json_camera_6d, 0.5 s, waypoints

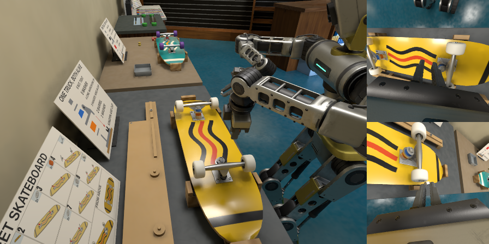R 184 -132 1040, -64 37 68, -27 -93 25, 12. L 161 32 741, 2 63 78, -4 78 -62, 19. Base. Camera 645, -1 -83 -56
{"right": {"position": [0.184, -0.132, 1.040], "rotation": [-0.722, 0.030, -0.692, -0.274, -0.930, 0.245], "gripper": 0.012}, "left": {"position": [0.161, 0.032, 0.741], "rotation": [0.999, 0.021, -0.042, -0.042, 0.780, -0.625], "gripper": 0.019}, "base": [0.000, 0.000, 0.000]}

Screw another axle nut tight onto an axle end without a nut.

{"right": {"position": [0.190, -0.108, 1.036], "rotation": [-0.773, -0.111, -0.625, -0.149, -0.925, 0.349], "gripper": 0.000}, "left": {"position": [0.161, 0.032, 0.741], "rotation": [0.999, 0.021, -0.042, -0.043, 0.780, -0.625], "gripper": 0.019}, "base": [0.000, 0.000, 0.000]}
